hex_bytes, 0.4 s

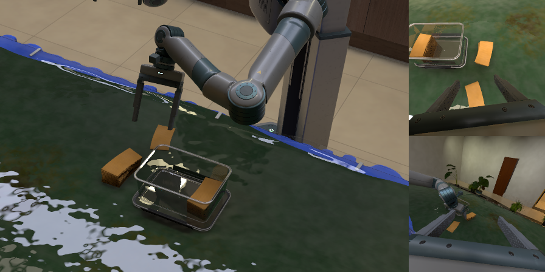R -226 1037 1924, 4 29 -96, -100 -7 -6, 128. L -98 1289 1623, -17 86 -49, -96 -4 26, 102. Camera 2137, 3 64 77, 100 -5 0

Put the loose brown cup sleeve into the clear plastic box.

7FF8007F97FF8008000006B879B8D489D7A377239F
